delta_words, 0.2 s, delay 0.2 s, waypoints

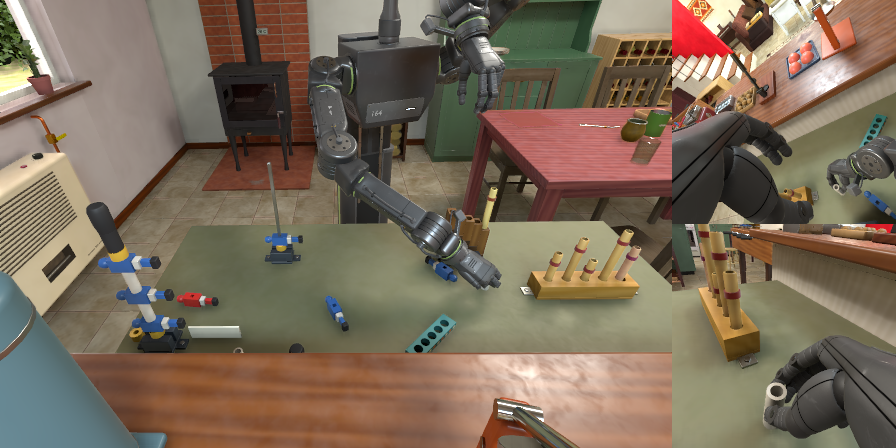R 346 599 617, 46 81 37, 62 0 -78, 11, tips 13 28 104, 20 52 105, 5 51 105, -8 34 49, -18 33 44. L 264 214 711, 0 100 0, -32 0 95, 45, tips 13 -11 104, 20 -68 105, 5 -68 105, -8 -34 56, -18 -33 50. Base. Camera 643, -1 58 82, 100 3 0

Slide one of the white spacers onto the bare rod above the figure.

R left 47 up 73 away 10 tipaway 0 close 11t501512496i499493498m499495497r500501499l500501499 L right 0 tipaway 0 open 1t500500500i500500500m500500500r500500499l500500500
